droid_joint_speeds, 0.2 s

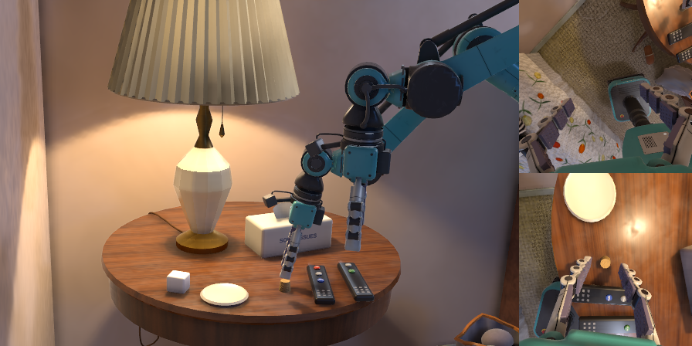R joints -3 56 139 1 78 -3, 693 -134 64, 20 3 -98, 12 -99 0, 54. L joints 1 21 121 0 90 -1, 537 191 270, 0 0 -100, 0 -100 0, 116. Torso joints 141. Camera 505 1244 660, 18 -95 -27, -98 -20 4

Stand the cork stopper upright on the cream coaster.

[0.00, 0.13, 0.11, 0.00, 0.00, 0.00, 0.53, 0.00, 0.00, 0.00, 0.00, 0.00, 0.00, 0.00, 0.000]
